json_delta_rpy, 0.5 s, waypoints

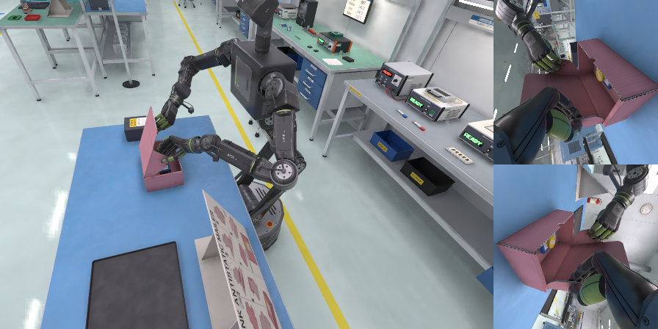R 483 -76 153, 85 -1 -52, 2 100 2, 0, tips 13 36 124, 22 47 124, 4 51 124, -12 53 121, -27 55 109. L 490 142 153, 86 3 -51, -4 100 -2, 0, tips 11 -36 123, 19 -48 124, 5 -49 126, -12 -53 120, -27 -56 109. Base. Camera 562 959 855, -36 -65 -67, -91 42 8

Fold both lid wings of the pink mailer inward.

{"right": {"position": {"x": -4.0, "y": -1.0, "z": -37.8}, "rotation": {"roll": 0.2, "pitch": -17.6, "yaw": -0.1}, "thumb": {"thumb_x": 5.1, "thumb_y": 26.1, "thumb_z": -11.3}, "index": {"index_x": -3.1, "index_y": -11.3, "index_z": -5.1}, "middle": {"middle_x": 0.0, "middle_y": -4.8, "middle_z": -2.7}, "ring": {"ring_x": 0.0, "ring_y": -1.1, "ring_z": -0.1}, "little": {"little_x": -0.8, "little_y": -0.4, "little_z": 0.1}}, "left": {"position": {"x": -6.6, "y": -0.5, "z": -37.3}, "rotation": {"roll": 1.0, "pitch": -17.5, "yaw": -0.4}, "thumb": {"thumb_x": 8.7, "thumb_y": -23.6, "thumb_z": -10.3}, "index": {"index_x": 0.3, "index_y": 11.6, "index_z": -6.1}, "middle": {"middle_x": 0.0, "middle_y": 9.1, "middle_z": -6.0}, "ring": {"ring_x": 0.0, "ring_y": 1.0, "ring_z": 0.0}, "little": {"little_x": 0.0, "little_y": 1.8, "little_z": 0.0}}, "base": {"forward": 0.0, "left": 0.2, "turn_left": 0.0}}
